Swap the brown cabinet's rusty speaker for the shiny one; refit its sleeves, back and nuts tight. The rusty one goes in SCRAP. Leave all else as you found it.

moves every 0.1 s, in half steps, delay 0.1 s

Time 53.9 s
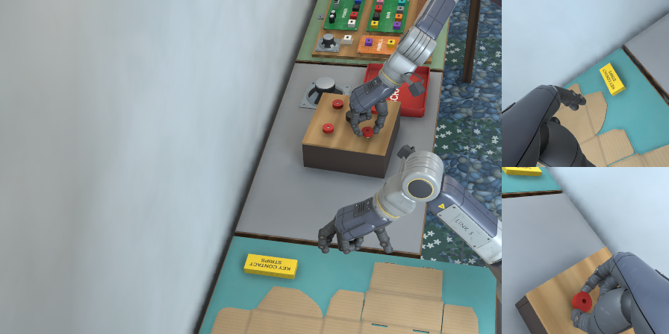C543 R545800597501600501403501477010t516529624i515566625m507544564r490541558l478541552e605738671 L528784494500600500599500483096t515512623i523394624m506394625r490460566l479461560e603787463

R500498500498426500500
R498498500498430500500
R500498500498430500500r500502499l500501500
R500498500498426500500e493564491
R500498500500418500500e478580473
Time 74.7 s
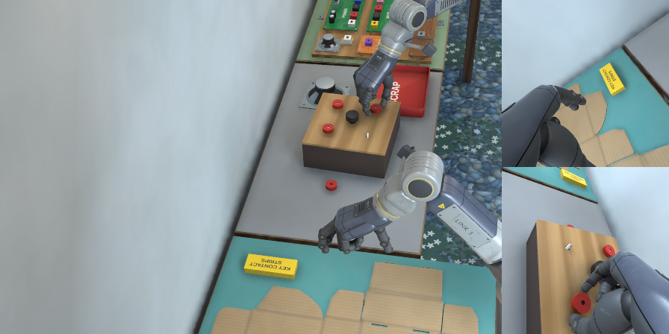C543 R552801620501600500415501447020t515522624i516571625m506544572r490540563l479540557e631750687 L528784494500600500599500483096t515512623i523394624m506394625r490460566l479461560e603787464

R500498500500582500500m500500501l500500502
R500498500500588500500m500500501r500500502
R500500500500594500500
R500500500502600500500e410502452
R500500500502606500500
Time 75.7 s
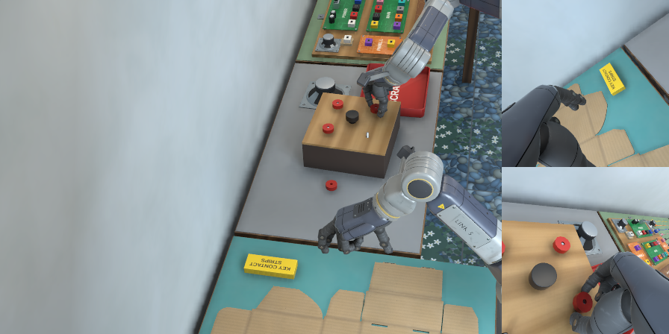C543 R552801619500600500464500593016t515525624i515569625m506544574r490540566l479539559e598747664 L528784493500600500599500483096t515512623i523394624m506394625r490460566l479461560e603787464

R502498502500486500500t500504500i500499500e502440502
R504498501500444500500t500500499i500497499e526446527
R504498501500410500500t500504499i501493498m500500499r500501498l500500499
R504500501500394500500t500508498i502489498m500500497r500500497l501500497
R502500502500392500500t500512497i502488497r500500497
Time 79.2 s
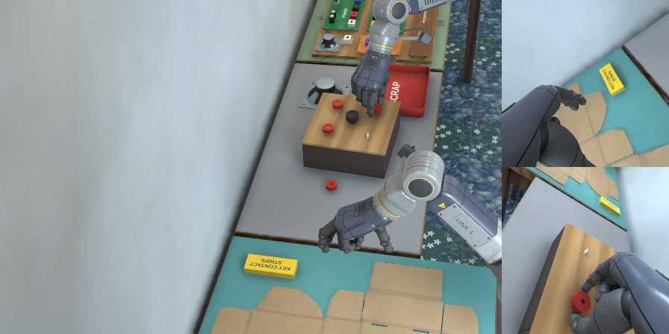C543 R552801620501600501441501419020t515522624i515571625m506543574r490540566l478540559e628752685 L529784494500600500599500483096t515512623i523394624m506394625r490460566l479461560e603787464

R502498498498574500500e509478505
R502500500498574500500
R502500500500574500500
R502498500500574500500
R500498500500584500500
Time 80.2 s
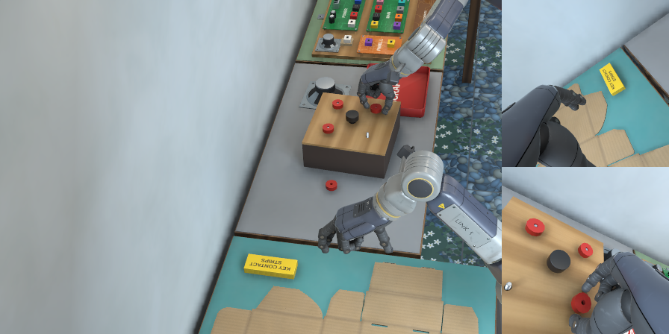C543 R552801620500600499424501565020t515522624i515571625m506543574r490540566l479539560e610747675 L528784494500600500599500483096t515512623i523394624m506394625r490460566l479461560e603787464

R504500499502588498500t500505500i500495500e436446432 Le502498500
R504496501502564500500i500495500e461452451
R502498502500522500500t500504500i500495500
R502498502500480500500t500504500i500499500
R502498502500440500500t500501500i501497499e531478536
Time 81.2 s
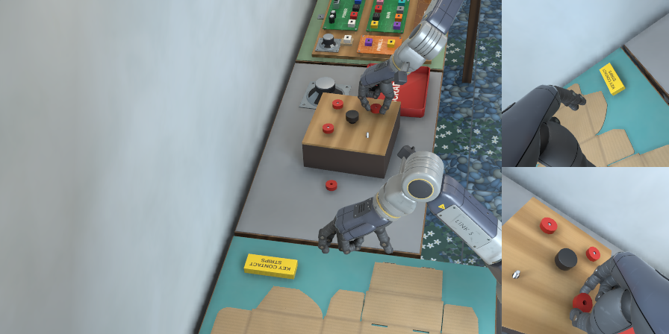C543 R552801619501600500406501534010t517529624i516564625m507543571r490540563l479539557e612731676 L528784494500600500599500483096t515512623i523394624m506394625r490460566l479461560e603787463

R503500504498412500500m500500497r500500497l500500498
R503500504498426500500m500500497r500500497l500500498
R501498504498434500500e534496515
R501498506500436502500m500500497r500501498l500501498
R499500504500438502500
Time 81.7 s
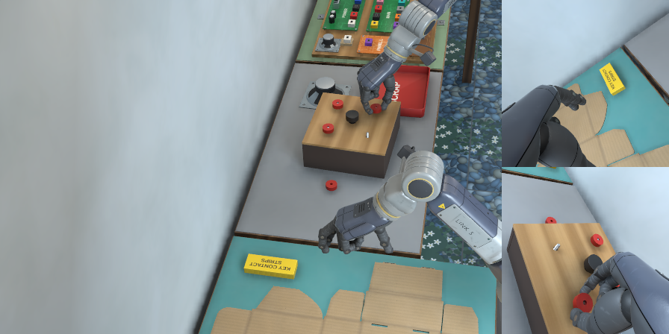C543 R553801619501600500408501460010t517529624i516564625m507544567r490540559l479539553e628730685 L528784494500600500599500483096t515512623i523394624m506394625r490460566l479461560e603787463

R499500504498438500500e503568508
R499498504498436500500m500501498r499501498l500501499e499600504
R497498505498424500500e480616489
R497500505500410500500
R498500502500400500500i501488496m500501499r500502499l500501499
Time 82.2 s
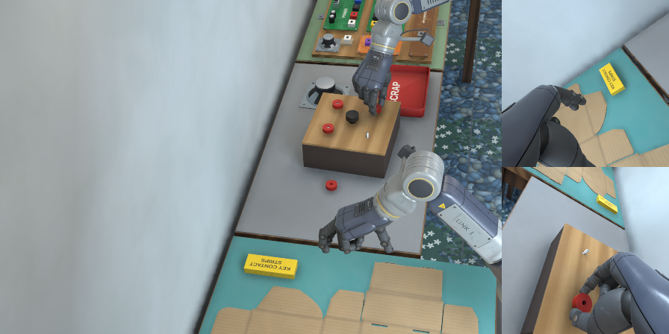C543 R553801619501600500453500412010t518529624i516564625m507545563r490541557l478541552e628749686 L529784494500600500599500483096t515512623i523394624m506394625r490460566l479461560e603787463

R498500502500394500500t497513497i501488497r500501500
R496498503498406500500t499506499i501494499e423500452
R496498501498428500500t500499500i501500500m500499501r500499500l500499501
Rt499498500i500501500r500499500
R500500500500506500500t498497500i500502500
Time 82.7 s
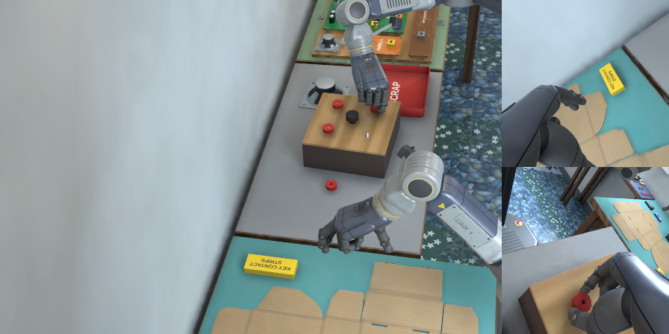C543 R553801620500600500531500405012t520528624i516566625m507545563r490542556l478541551e611754675 L528784494500600500599500483096t515512623i523394624m506394625r490460566l479461560e603787463

R500500500500548500500t498497500i500503500e536504525
R502500500500584500500t499497500i500503500e567504543
R504498501500602500500e577496546
R504498501500604500500t498498500m500499504r500499502l501499502e572478540
R502498500498596500500i499501500m500499507r500499506l501498503e555452531
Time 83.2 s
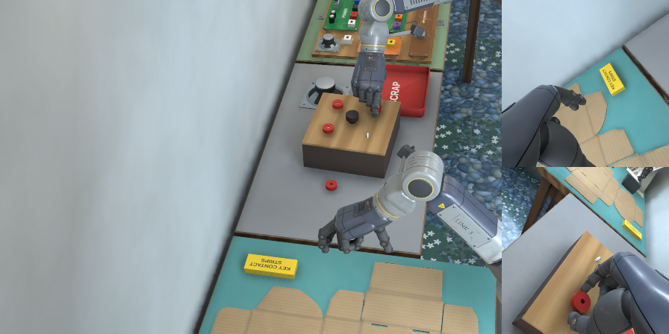C543 R552801620501600501467501406018t518524624i516570626m507544564r490541557l478541552e622754682 L528784494500600500599500483096t515512623i523394624m506394625r490460566l479461560e603787463

R502498498498580502500t498499500i499501500m500499507r500500505l501499505
R502498498500570500500i499501500m500500506r500500503
R502500498498568500500i500501500m500500502r500500502l501499503e505466503
R502500500498570500500m499500502r500500502l500500502e494496499
R502498500500572500500m499501502r500500502l500500502
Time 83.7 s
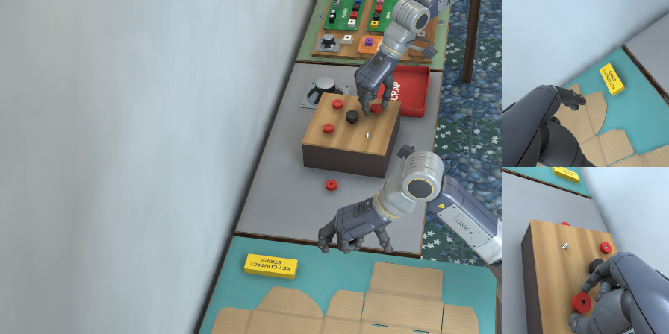C543 R552801620500600500412500453019t516523624i515571626m507543572r490540563l479539558e631741687 L528784494500600500599500483096t515512623i523394624m506394625r490460566l479461560e603787463

R502498500500576500500t499500500r500500502
R500498500500584500500r500500502
R500498500500590500500e427506466
R500498500500598500500
R500500500502606500500e402506435
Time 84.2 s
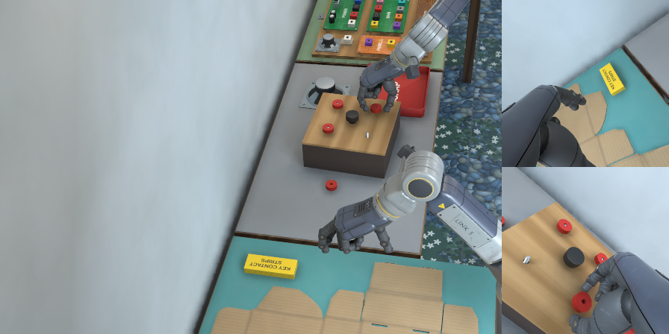C543 R553801620501600499404501529020t515523624i515572626m506544574r490540566l478539559e620743682 L528784494500600500599500483096t515512623i523394624m506394625r490460566l479461560e603787463

R500500500502608500500e404508423
R502500500502606500500t500503500i500496500e416484423
R504500499502588498500t500505500i500494500e438458432
R504498499502564498500t500505500e461454451
R502498500500522500500t500504500i500495500
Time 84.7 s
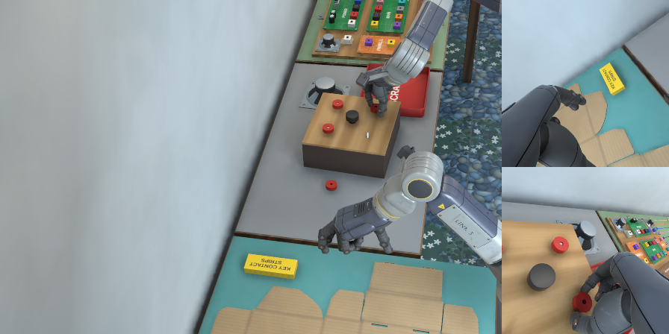C543 R552801619500600500465500594015t515526624i516568626m506544574r490540566l478539559e598740664 L528784493500600500599500483096t515512623i523394624m506394625r490460566l479461560e603787463

R502498502500480500500t500501499i500497499
R503500504498440500500t500505499i500492498m500500498r500500499l501500499e531480534
R502500502498408500500t501507498i501491497m500500497r500500497l501500497
R504498501500394500500t500508498i501492498m500500497e576474570
R504498501500392500500t499509498i501492498m500500497r500500497l501500497
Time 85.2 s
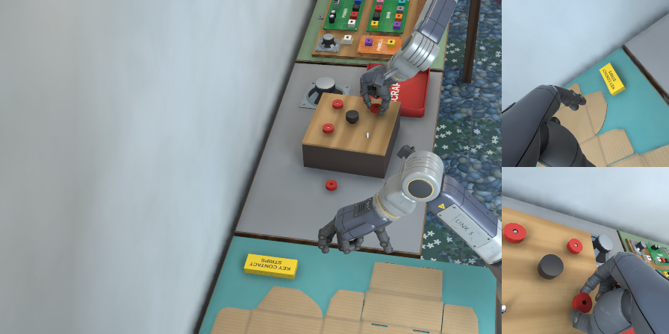C543 R552801619500600500427500569011t516528624i515565625m506544572r490540564l479539557e603733668 L528784494500600500599500483096t515512623i523394624m506394625r490460566l479461560e603787463

R502498500500396500500t499510497i501490497m500500497r500500497e589490562
R502498500498402500500t499511497i502488497m500500497r500500497l500500498
R502498502498412500500t499512496i502487496m500500497r500500497l500500498e567490533
R502498502498426500500t499512497m500500497l500500498
R502498502498434502500m500500497r500501497l500501498
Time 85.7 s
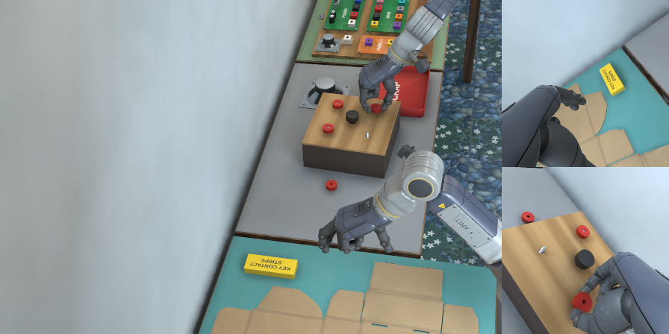C543 R553801619501600501401501484010t516529624i515565625m506544567r490540559l479539554e624729683 L528784494500600500599500483096t515512623i523394624m506394625r490460566l479461560e603787463

R500498502498436502500
R500498502498438500500m500500497l500501499
R498498502498438500500m500501498r499501499l500501499
R498498502498438500500e494594503
R500498502498428500500e481618491
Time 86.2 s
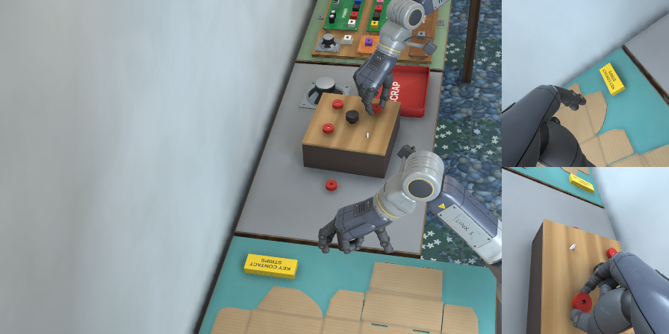C543 R552801620501600501428501431011t517529624i515564625m506545563r490541557l478541551e630736686 L528784494500600500599500483096t515512623i523394624m506394625r490460566l479461560e603787463

R500498502500412500500t497512496r500502499l500501499
R500498500500400500500
R500498500498394500500
R500498500498404500500t499506499i501494499e423502452
R500498500498426500500t501500500i500499500r500499500l500499501
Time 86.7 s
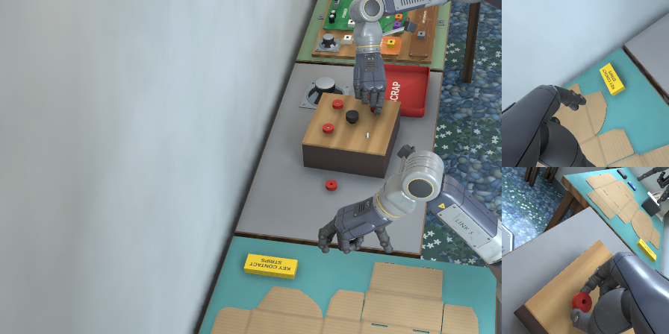C543 R553801620500600500507500400011t516529624i515565625m506545563r490543556l478542551e618755680 L528784494500600500599500483096t515512623i523394624m506394625r490460566l479461560e603787463

R500498498500452498500t500499500i500501500
R500498498500478498500t499497500i500502500
R502498500t499496500i500504500
hold
Rt499498500m500499503r500499502l501500501
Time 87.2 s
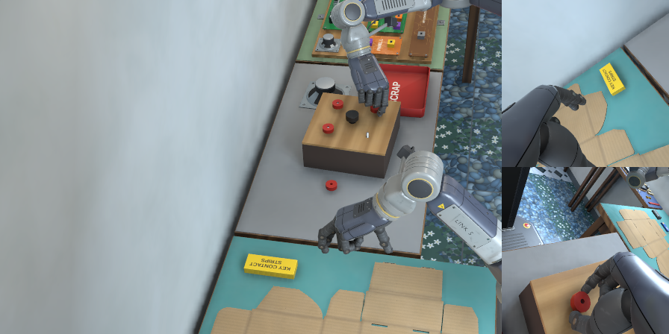C543 R552801620500600500536500407017t517525624i515569625m506545563r490542556l478541551e608753673 L528784494500600500599500483096t515512623i523394624m506394625r490460566l479461560e603787463

R502500500500508500500t499498500i500501500m500499507r500499506l501500503
R502500500500524500500i500501500m500498507r500499505l501499503e514498512
R502498502500550500500t499499500i500501500l501498505
R504498501502582500500m500499503r500500502l500499504e567506543
R504498501500600502500m500500502r500500502l500499504
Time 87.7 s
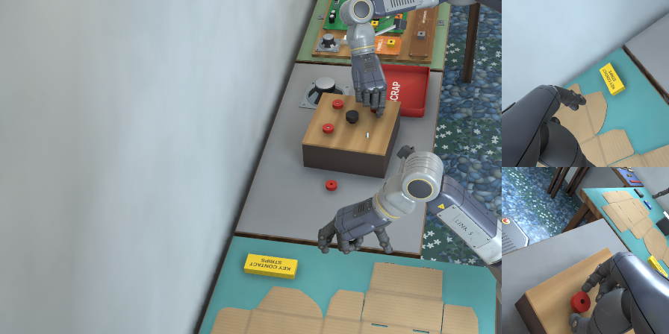C543 R552801620501600500508500400019t516523624i515571625m506543570r490541562l479539556e613754677 L528784494500600500599500483096t515512623i523394624m506394625r490460566l479461560e603787463

R502498502500604502500m500500502r500500502l500500502e572482540
R502498500498598500500m500501502r500500502e557448532
R502498498498584500500r500500502
R502498498500576500500l501500501
R502500500500572500500m500501501r500500501e505476503
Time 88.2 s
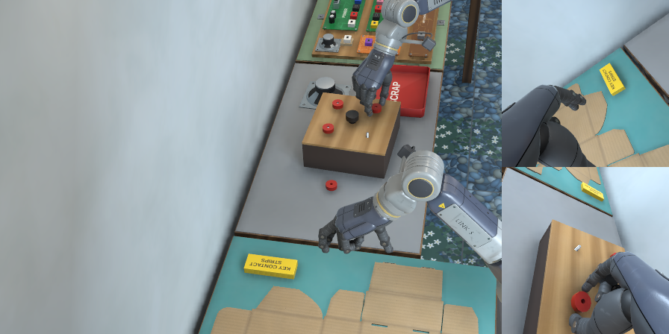C543 R552801620501600501427501432020t515523624i515572625m506543573r490541565l478539559e630745687 L528784494500600500599500483096t515512623i523394624m506394625r490460566l479461560e603787463

R502500500500572500500
R502498500500574500500
R502498500500576500500
R500498500500584502500
R498498500500590502500
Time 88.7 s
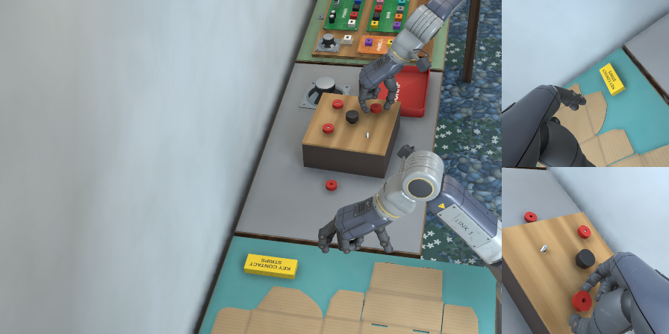C543 R553801620501600500400501496020t515523624i515572625m506544574r490541566l479539560e627740685 L528784494500600500599500483096t515512623i523394624m506394625r490460566l479461560e603787463

R500498500500598502500
R500500500500606500500e404512435
R500500500500610498500e404504421
R502500500502606498500t500503500i500496500e416478421 Le500498500
R504500497502586498500t500504500i500495500e440456434
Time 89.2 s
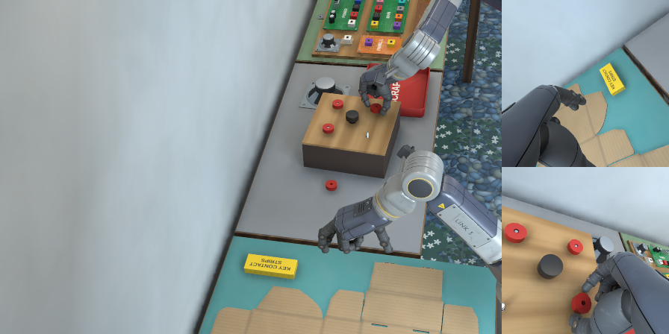C543 R552801620500600499440501580020t515523624i515571625m506544574r490541566l479539560e604743671 L528784494500600500599500483096t515512623i523394624m506394625r490460566l479461560e603787463

R504498499502558500500i500495500e463458451
R504498501500518500500t500503500i500495500
R502498502500476500500t499503501
R502500502500436500500i500499500e534478538
R502500502500406500500t500501500i501496499
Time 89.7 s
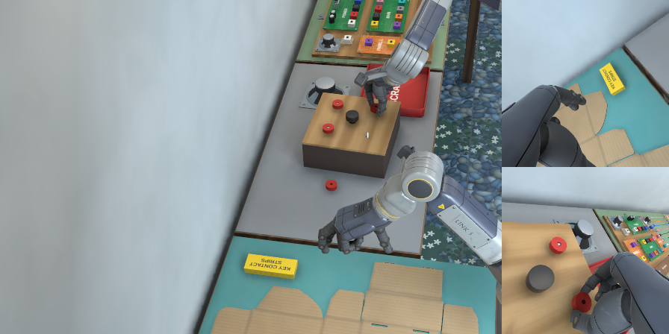C543 R552801620500600500456500590013t515527625i515567626m506544574r490541566l479539560e597735662 L528784494500600500599500483096t515512623i523394624m506394625r490460566l479461560e603787463

R502498502500394498500t500506498i501490498m500500499r500500499l500500499e576478570
R502500502500392498500t500512496i502485496m500500497r500500497l500500497e589480570
R504500501498396500500t500514496i502484496
R504498501498404500500t500515496i503484495m500500497r500500497l501500497e586494553
R504498501498416500500t499514496m500500497r500500497
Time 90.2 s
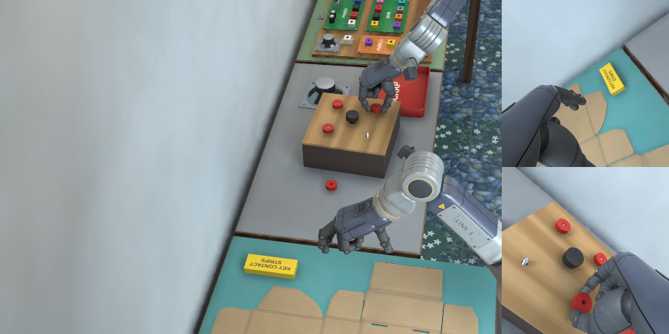C543 R552801619501600500401501514011t517528624i515565626m506544571r490541563l479539557e617730679 L528784494500600500599500483096t515512623i523394624m506394625r490460566l479461560e603787463

R502498502498428500500m500500497l501501498
R502498502498436500500m500500497r500500497l500500498e530498512
R503498504498438500500
R501498504500440500500m500500497r500501497l500500498
R500498502500440502500e503578510
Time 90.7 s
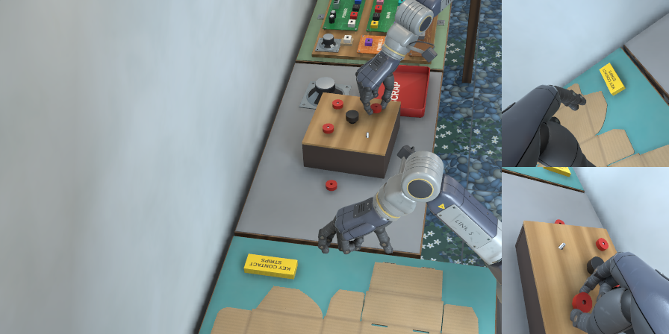C543 R553801619501600501414501450011t516529624i516565626m507544567r490540559l479539554e629729685 L528784494500600500599500483096t515512623i523394624m506394625r490460566l479461560e603787463

R500498502498438500500m500500497l500501498e497610505
R498498502498426500500m500501498r499501498e480622489
R500498502498412500500e458602472
R500498502500402498500
R500500502500394498500m500500499r500501499l500501499
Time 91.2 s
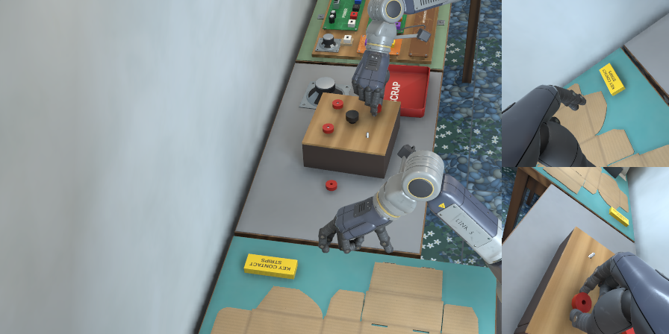C543 R553801620500600500468500405011t517528624i516565626m507545563r490542556l479540552e626755684 L528784494500600500599500483096t515512623i523394624m506394625r490460566l479461560e603787463

R500498502498404500500t499507498i500492498r500501500l500501500e419492453
R500498500498426500500t500499500i500499500m500500501r500499500l500500501
R500498500500460500500t499498500i500501500m500500501r500499500l500499501
R500498500502502498500t499497500i501502500
R502500502502546498500t499497500i501503500e531504522
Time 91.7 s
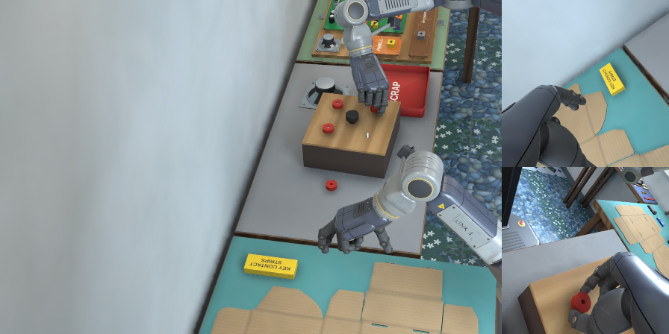C543 R552801620500600500531500405015t518526624i516567626m507545564r490541556l478540552e610755674 L528784494500600500599500483096t515512623i523394624m506394625r490460566l479461560e603787463

R502500502500582500500t499496500i500505500m500499502r500499502l501500502
R504498501500600500500t498498500m500499506r500499504e577504546
R504498499500602500500i499502499m500499507r500499507l501499505
R502498500498596502500m500500506e559476530
R500498500498586502500i499500500m500500504r500500504l500500503
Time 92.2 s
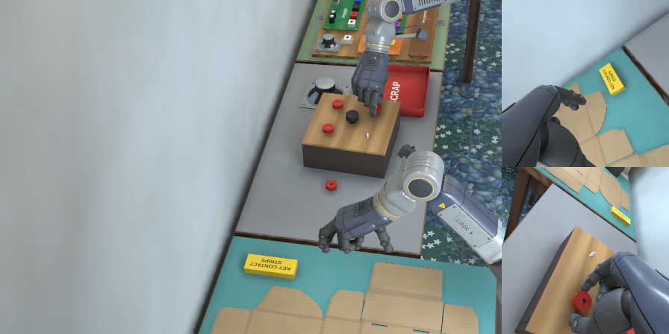C543 R552801620501600501452501412020t516522624i516571625m507543570r490540562l479539556e626755684 L529784494500600500599500483096t515512623i523394624m506394625r490460566l479461560e603787463

R502498498498578500500m500500503r500500502l500500502
R504500497500578500500r500500502e506498503
R504500499500580500500l500500501e491524493
R500498500500582500500r500500501l501500501
R500498500500586500500
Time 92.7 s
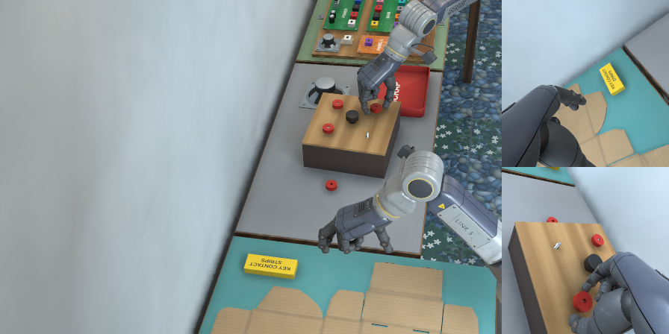C543 R553801620501600500404501471020t515522624i515572626m507543574r490540565l478539559e631752686 L528784494500600500599500483096t515512623i523394624m506394625r490460566l479461560e603787463

R500498500500592500500
R500498500500598500500e415506453
R500500500500604500500
R500500500502608500500e401498427
R502500500502608498500e407460426
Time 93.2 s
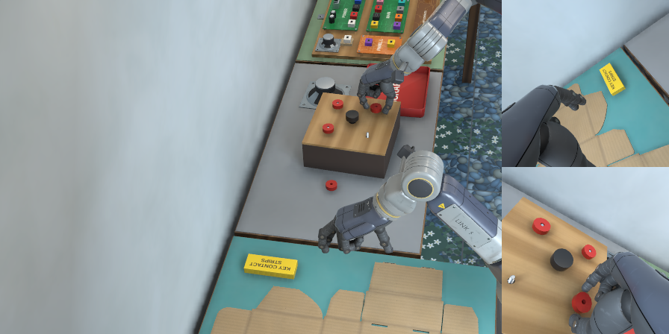C543 R552801619500600499419501558020t515522624i515572626m507543574r490540566l479539559e613755676 L528784494500600500599500483096t515512623i523394624m506394625r490460566l479461560e603787463

R502498502502596498500t500505500i500494500e426442434
R502498502502576498500e448450445
R504498499502540500500t500504500i500494500e472452472
R502498502500496500500t500504500i500498500e497444496
R502498502500454500500t499501500i500496499e521442523
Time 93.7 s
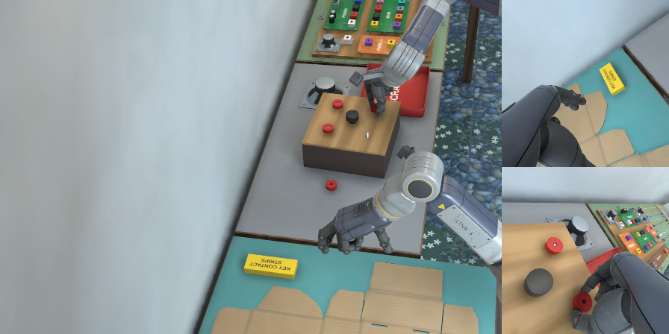C543 R552801619500600500470500595013t515527624i515568626m507543574r490540566l479539559e596742661 L528784493500600500599500483096t515512623i523394624m506394625r490460566l479461560e604787463

R504498501500418500500t500505499i501492498m500500499r500500499l500500499
R504500501500398498500t500506498i501492498m500500497r500500497l500500497
R502500502498392498500
R502498502498396500500m500500497r500500497l501500497e592494568
R502498500498402502500t499507498i501492498m500500497r500500497
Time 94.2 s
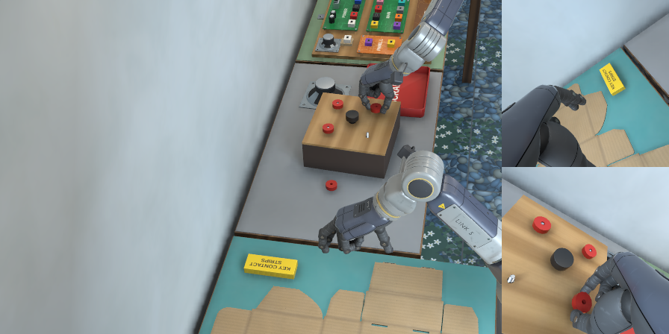C543 R552801620501600500409501541011t516528624i515565625m507543571r490540563l479539557e610734675 L528784494500600500599500483096t515512623i523394624m506394625r490460566l479461560e603787463

R502500500498408500500t499509498i501490497m500500497l501501498e577494542
R502498500498420500500t499510498i502489497m500500497r500500497l500500498
R502498502498430500500t500511497i502487496m500500497l500500498
R502500502498434500500t500512497i502486496m500500497r500501497l500500498
R502498502498436500500m500500497l500501498
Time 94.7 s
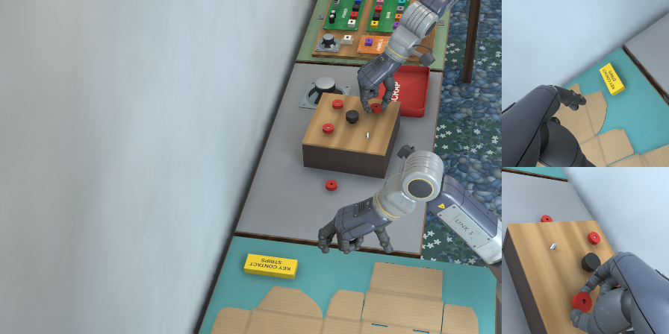C543 R553801620501600501407501464010t516529624i515565625m507544566r490540559l479540553e628732685 L528784494500600500599500483096t515512623i523394624m506394625r490460566l479461560e603787463

R500498502498436500500m500501498
R500498500498434502500m500501498r499501499l500501499e498586502
R500498500500424502500e480612489
R500500500500412500500t499510497i502489497r500501499l500501499
R502500500500402500500t498512496i502487496r500502499
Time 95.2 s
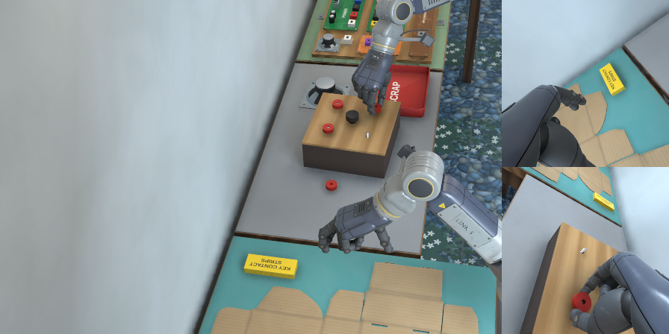C543 R552801620500600500450500414011t517529624i515564625m507545563r490541557l478541551e629750686 L529784494500600500599500483096t515512623i523394624m506394625r490460566l479461560e603787463

R502498500502394500500
R502498500500402500500t499507498i501493498r500501500
R500498500500424500500t500501500i500499500r500499500e433490457
R500498500502450500500t501499500i500502500
R502498500502476500500t500498500i500503500r500499500
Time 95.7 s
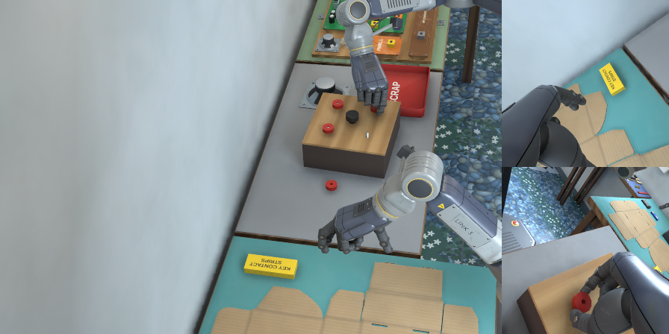C543 R552801620500600499530499405012t517528624i515565625m507545563r490542556l478542551e611755675 L528784494500600500599500483096t515512623i523394624m506394625r490460566l479461560e603787463

Rt499496500i500503500
Rt499496500i500504500m500499502r500499502l500499501
Rt499497500m500499506l501498505
R500500502502506500500t499498500i500502500m499499508r500499506l500499504
R500498500502522500500r500499504l501498504
